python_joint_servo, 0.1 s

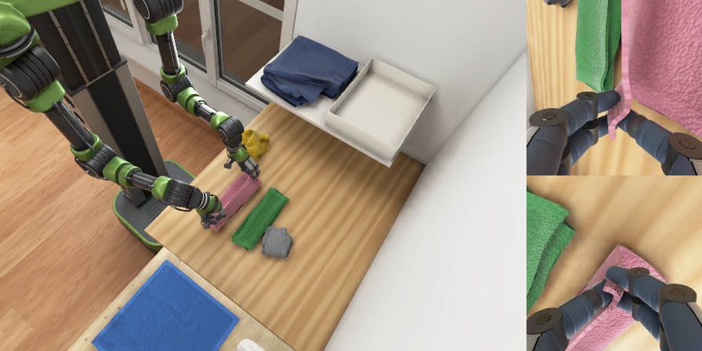R joints -13 4 101 25 -65 146, 548 -59 85, 10 9 -99, -70 -70 -13, 0, tips 0 -5 145, 12 2 146, -12 4 147. L joints -7 -7 110 -1 -96 10, 530 188 73, 73 5 -68, -68 -4 -73, 0, tips 0 4 144, 12 -4 146, -12 -2 147. Torso joints 672. Base. Camera 961 -372 1241, -30 43 -85, 77 64 5
right.servo_j([-0.230, 0.072, 1.768, 0.437, -1.126, 2.541])
right.gripper.move(0.000)
right.move_thumb(0.000, -0.005, 0.145)
right.move_index(0.012, 0.002, 0.146)
right.move_middle(-0.012, 0.004, 0.147)
left.servo_j([-0.118, -0.119, 1.917, -0.021, -1.674, 0.178])
left.gripper.move(0.000)
left.move_thumb(0.000, 0.004, 0.144)
left.move_index(0.012, -0.004, 0.146)
left.move_middle(-0.012, -0.002, 0.147)
torso.move(0.672)
base.move(0.000, 0.000, 0.000)

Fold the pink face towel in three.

right.servo_j([-0.213, -0.033, 1.824, 0.502, -0.978, 2.512])
right.move_thumb(0.000, 0.025, 0.125)
right.move_index(0.012, -0.021, 0.133)
right.move_middle(-0.012, -0.020, 0.132)
left.servo_j([-0.127, -0.161, 1.926, -0.029, -1.622, 0.186])
left.move_thumb(0.000, -0.023, 0.126)
left.move_index(0.012, 0.021, 0.132)
left.move_middle(-0.012, 0.022, 0.132)
